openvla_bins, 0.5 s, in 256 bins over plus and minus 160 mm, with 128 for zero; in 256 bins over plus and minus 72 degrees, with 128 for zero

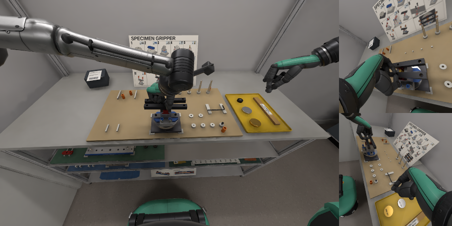R 374 -87 425, -24 81 53, -74 -51 45, 0, tips 7 49 122, 18 44 122, 6 44 68, -10 41 60, -21 40 55. L -19 -29 439, -2 67 75, 50 65 -57, 0, tips 18 -36 106, 19 -55 108, 7 -43 70, -10 -41 62, -22 -40 56. Base. Head -3 40. Camera 458, 1 -67 -74

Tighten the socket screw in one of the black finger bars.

128 128 128 128 128 128 1 126 113 135 126 143 135 128 129 126 128 129 126 128 129 126 129 127 130 126 194 201 0 128 126 127 129 130 126 128 128 127 128 128 127 128 128 128 128 128 128 128 128
